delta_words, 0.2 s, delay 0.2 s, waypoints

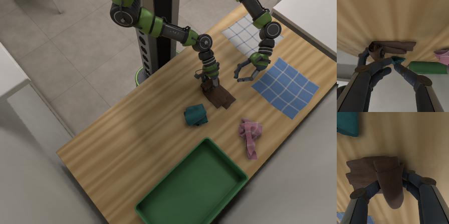R 217 949 482, 13 97 -20, -53 23 82, 17, tips 0 -16 145, 12 18 146, -12 18 147. L 344 876 484, -67 61 -43, 54 0 -84, 4, tips 0 11 146, 12 -10 147, -12 -10 147. Base. Camera 1750, 1 94 33, 100 -1 0

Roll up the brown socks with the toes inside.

R left 1 away 1 tipaway 0 close 17t500524487i500482493m500481492 L right 0 tipright 1 open 1t500501500i500500500m500500500 B500499500
